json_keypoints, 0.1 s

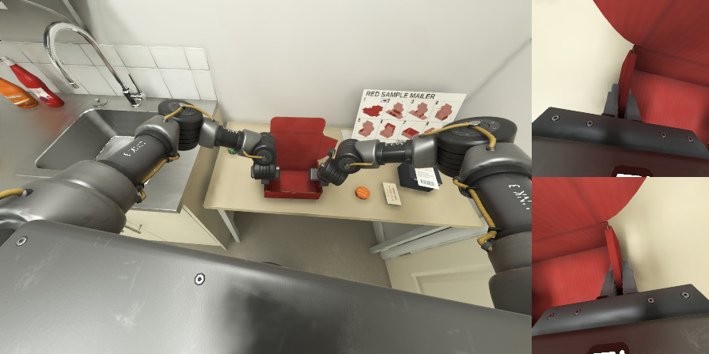R 579 -134 37, 48 7 -88, 14 -99 0, 9. L 550 89 35, 47 6 -88, 14 -99 0, 9. Base. Camera 118 12 697, 53 10 -84, 18 -98 0
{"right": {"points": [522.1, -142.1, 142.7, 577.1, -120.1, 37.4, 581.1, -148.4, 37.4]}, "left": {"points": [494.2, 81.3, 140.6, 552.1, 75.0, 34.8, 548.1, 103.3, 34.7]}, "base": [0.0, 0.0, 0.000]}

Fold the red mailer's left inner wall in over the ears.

{"right": {"points": [523.3, -142.0, 140.6, 575.4, -112.9, 34.3, 581.5, -156.0, 34.4]}, "left": {"points": [495.2, 80.9, 139.5, 554.0, 70.2, 33.6, 548.2, 108.3, 33.5]}, "base": [-0.1, 0.0, 0.000]}
